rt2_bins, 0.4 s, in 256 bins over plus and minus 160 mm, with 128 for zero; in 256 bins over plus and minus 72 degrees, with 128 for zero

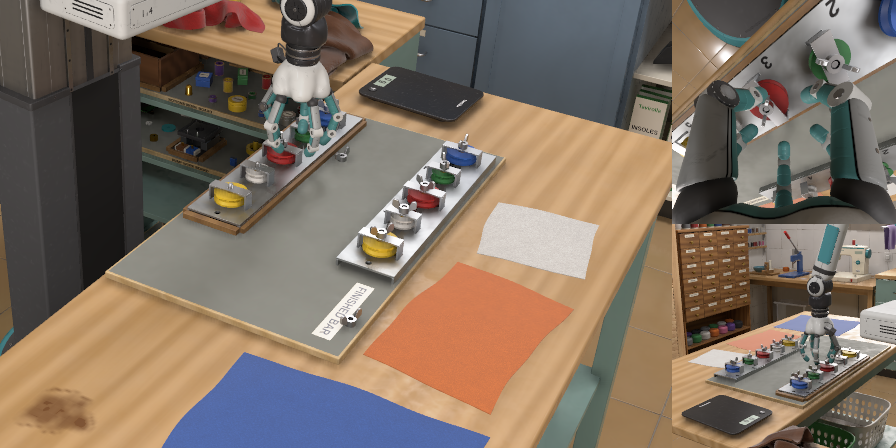R 423 54 74, 0 -1 -100, 99 14 0, 72, tips 0 -44 147, 42 -13 146, 26 35 146, -26 36 147, -42 -14 147. Camera 1429 -1387 997, -45 72 -53, 82 57 7

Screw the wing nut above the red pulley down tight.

0 110 118 127 129 128 148 234 128 150 119 100 137 116 111 105 116 146 104 116 155 137 115
